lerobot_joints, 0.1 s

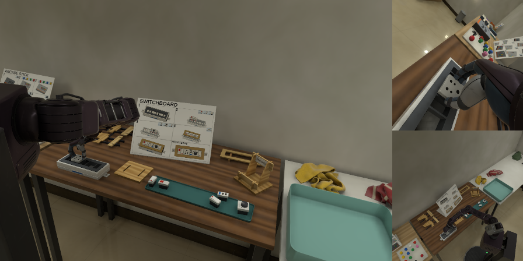R joints 75 25 -111 72 104 -24 -30, 543 -21 61, 1 0 -100, 42 91 0, 39, tips 13 13 105, 20 64 105, 6 64 105, -9 36 47, -18 35 42. Torso joints 809. Base. Camera -510 -399 722, 89 -13 -44, -11 -99 7
{"j1.pos": 74.9, "j2.pos": 25.1, "j3.pos": -111.5, "j4.pos": 71.9, "j5.pos": 104.4, "j6.pos": -24.4, "j7.pos": -30.1, "grip.pos": 48, "thumb_x.pos": 13.5, "thumb_y.pos": 12.6, "thumb_z.pos": 104.6, "index_x.pos": 20.1, "index_y.pos": 64.3, "index_z.pos": 105.3, "middle_x.pos": 5.6, "middle_y.pos": 64.2, "middle_z.pos": 105.4, "ring_x.pos": -8.8, "ring_y.pos": 35.9, "ring_z.pos": 46.9, "little_x.pos": -18.3, "little_y.pos": 35.0, "little_z.pos": 42.5, "t1.pos": 809.2, "forward.pos": 0.0, "left.pos": 0.0, "turn_left.pos": 0.0}

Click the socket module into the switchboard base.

{"j1.pos": 72.8, "j2.pos": 24.3, "j3.pos": -110.3, "j4.pos": 69.5, "j5.pos": 105.0, "j6.pos": -24.5, "j7.pos": -32.5, "grip.pos": 30, "thumb_x.pos": 15.6, "thumb_y.pos": 37.6, "thumb_z.pos": 98.5, "index_x.pos": 18.9, "index_y.pos": 51.5, "index_z.pos": 102.6, "middle_x.pos": 4.6, "middle_y.pos": 51.7, "middle_z.pos": 101.1, "ring_x.pos": -8.5, "ring_y.pos": 35.7, "ring_z.pos": 46.7, "little_x.pos": -18.0, "little_y.pos": 35.0, "little_z.pos": 42.4, "t1.pos": 809.2, "forward.pos": -0.1, "left.pos": -0.2, "turn_left.pos": 0.0}
